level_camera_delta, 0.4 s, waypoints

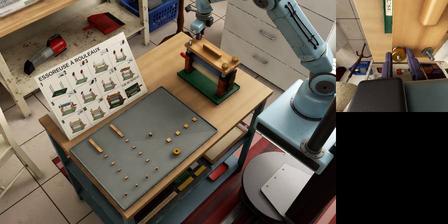R 157 961 1230, 0 100 0, -55 0 -83, 28. Base. Camera 1168, 0 78 62, 100 0 0

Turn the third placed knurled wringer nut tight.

R499499499500500500510 B500500500
